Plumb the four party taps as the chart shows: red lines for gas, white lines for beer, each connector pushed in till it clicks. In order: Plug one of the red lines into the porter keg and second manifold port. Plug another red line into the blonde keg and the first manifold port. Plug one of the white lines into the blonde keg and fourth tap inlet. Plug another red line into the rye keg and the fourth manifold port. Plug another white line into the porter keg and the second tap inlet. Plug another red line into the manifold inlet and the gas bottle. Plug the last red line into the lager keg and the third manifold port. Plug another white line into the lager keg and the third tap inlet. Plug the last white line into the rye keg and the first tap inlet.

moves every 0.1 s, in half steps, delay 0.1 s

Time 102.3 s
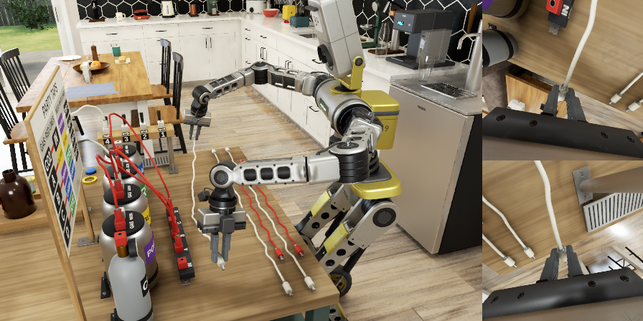C527 R446665641475595516404477486016e521602669 L486660440490596473589521541016e563600447

R499438473473524515500 L532424530518478524500
R499438473473524512500 L530424529518478524500
R499438473473524512500 L526426528518476524500
R499436473471524513500 L518428527516476526500
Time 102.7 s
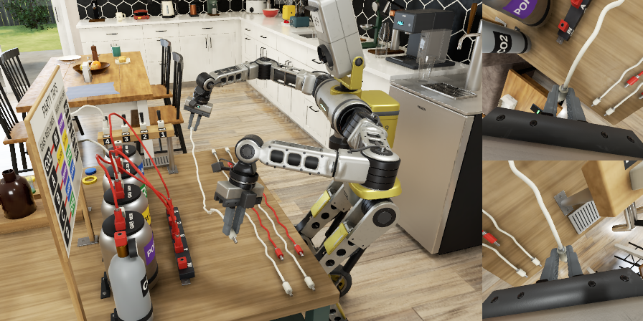C527 R446652635467594502406467509016e525598673 L493644446475595483576531557016e577601443

R498436474473524515500 L498430527515478524500
R495438474474522514500 L477434522515478524500
R489440474473522512500 L453440520516478526500
R484442474471524513500 L437442518516478526500
